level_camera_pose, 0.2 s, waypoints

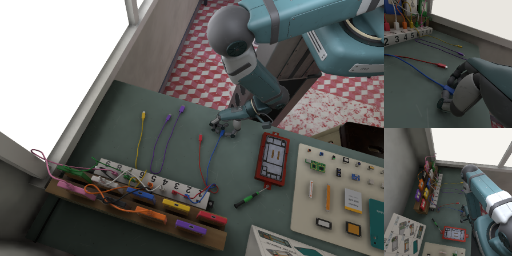R 166 801 377, -21 89 -40, -95 -9 30, 9, tips 18 30 106, 18 65 108, 6 44 74. Base. Camera 1599, 7 89 45, 100 -7 0
R541700344479589460405491530009t500500500i500500500m500500500 B500500500

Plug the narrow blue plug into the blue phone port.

R542701344479589460405491530010t500499500m500500499
